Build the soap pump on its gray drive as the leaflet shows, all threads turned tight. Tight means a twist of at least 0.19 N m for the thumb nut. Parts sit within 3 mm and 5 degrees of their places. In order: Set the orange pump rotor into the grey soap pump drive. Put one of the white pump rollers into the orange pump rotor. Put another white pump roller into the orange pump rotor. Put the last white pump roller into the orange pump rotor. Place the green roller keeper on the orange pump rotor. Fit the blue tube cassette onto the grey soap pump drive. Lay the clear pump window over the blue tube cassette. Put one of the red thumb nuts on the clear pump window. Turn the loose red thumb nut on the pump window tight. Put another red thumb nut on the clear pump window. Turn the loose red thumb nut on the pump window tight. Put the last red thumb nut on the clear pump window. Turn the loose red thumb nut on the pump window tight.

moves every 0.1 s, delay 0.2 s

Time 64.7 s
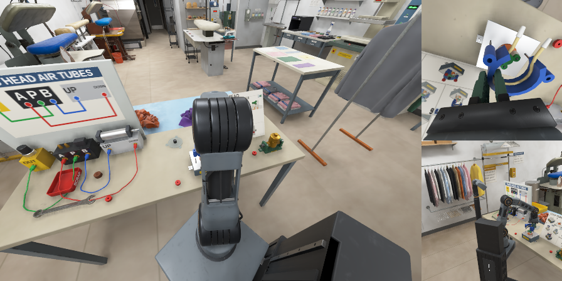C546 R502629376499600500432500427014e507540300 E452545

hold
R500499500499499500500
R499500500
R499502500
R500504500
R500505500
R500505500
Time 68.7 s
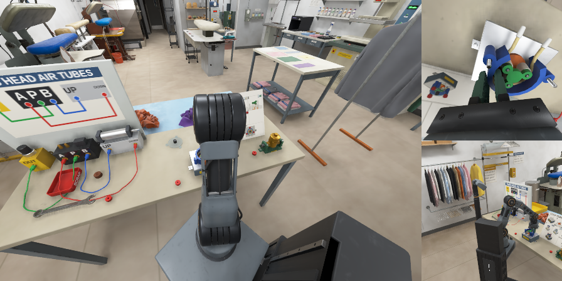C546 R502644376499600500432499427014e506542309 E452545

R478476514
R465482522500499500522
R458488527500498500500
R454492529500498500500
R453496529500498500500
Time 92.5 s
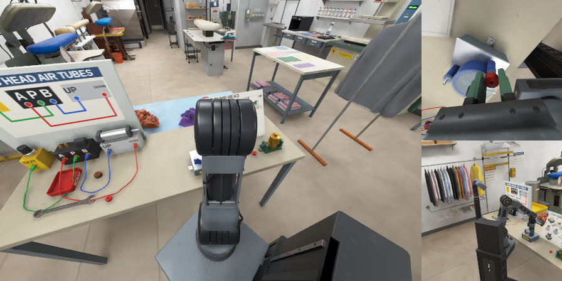C546 R509639367499600500582501443026e508539298 E452545

R501500500500554500500
R501500499499555500500
R501500499500555501500
R501500499500555501500
R501500499499555501500
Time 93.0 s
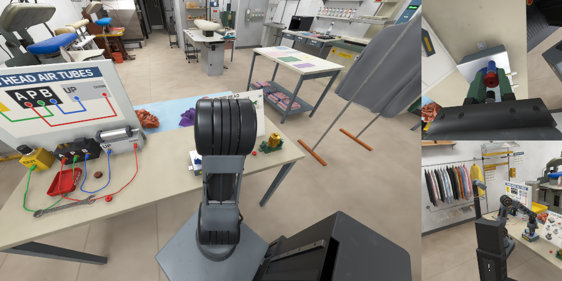C546 R509639367500600500507500400026e508540298 E452545

R501500498499555500500
R501500498500556500500
R501500498499555501500
R501500498499555501500
R500500498499555501500
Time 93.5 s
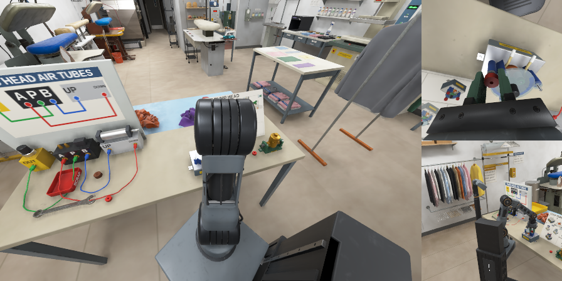C546 R509639367500600501421500439026e508540298 E452545

R500499498499555501500
R500499497500555501500
R500499497500555501500
R500499498500555501500
R499499498500555501500
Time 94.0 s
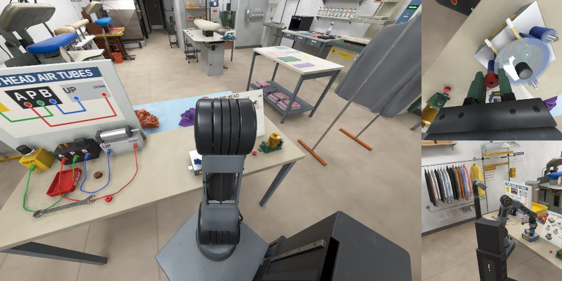C546 R509639368500600500405500531026e508540298 E452545

R499499498500555501500
R499499498500555502500
R499499498500555502500
R499499498500555501500
R499499499500555501500
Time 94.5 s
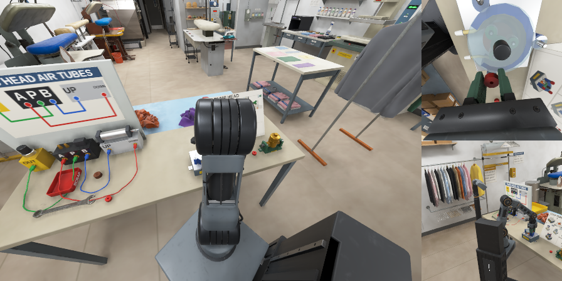C546 R509639367500600500473500596026e508540298 E452545

R499499499500555501500
R499499499500555500500
R499499499500554500500
R499499500500555501500
R499499500500551500510
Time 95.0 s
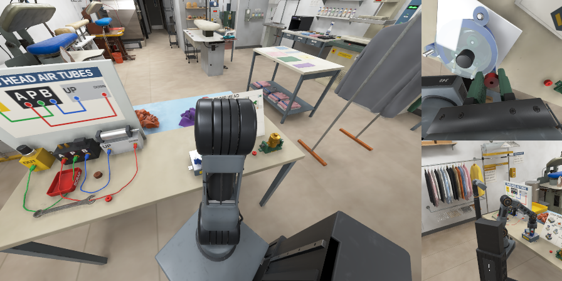C546 R509639367500600500565500576026e508540298 E452545

R499499500500533500509
hold
hold
R500500500500496500500
R500500500500477500500
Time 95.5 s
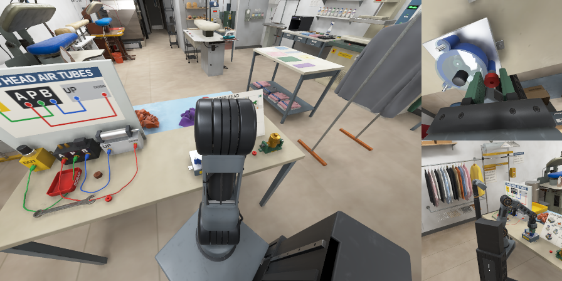C546 R509639367500600500599500517035e508540298 E452545

R500500500500456500500
R500500500500444500500
R500500500500442500500
R500500500500442500500
R500500500500442500500
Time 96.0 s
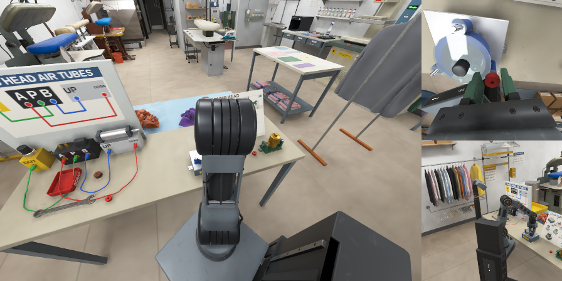C546 R509639367500600500577500564035e508540298 E452545

R500500500500442500500
R500500500500442500500
R500500500500442500500
R500500500500442500500
R500500500500442500500
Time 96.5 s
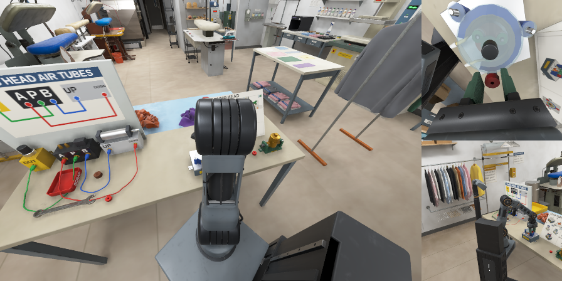C546 R509639367500600500483500599035e508540298 E452545

R500500500500442500500
R500500500500443500500
R500500500500442500500
R500500500500442500500
R500500500500443500500
